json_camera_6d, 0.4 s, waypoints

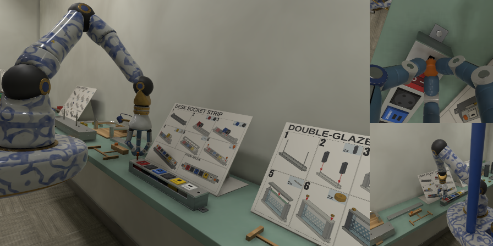R -179 111 903, -10 98 15, 73 -3 68, 11, tips 0 -15 146, 12 7 146, -10 6 146. Base. Camera 338, 10 -98 -15
{"arm": {"position": [-0.179, 0.111, 0.903], "rotation": [-0.677, -0.177, 0.714, 0.729, -0.025, 0.684], "gripper": 0.011, "thumb": [0.000, -0.015, 0.146], "index": [0.012, 0.007, 0.146], "middle": [-0.010, 0.006, 0.146]}, "base": [0.000, 0.000, 0.000]}

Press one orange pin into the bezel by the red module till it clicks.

{"arm": {"position": [-0.181, 0.121, 0.905], "rotation": [-0.678, -0.177, 0.713, 0.728, -0.027, 0.685], "gripper": 0.008, "thumb": [0.000, 0.005, 0.135], "index": [-0.013, -0.009, 0.128], "middle": [0.012, -0.008, 0.130]}, "base": [0.000, 0.000, 0.000]}
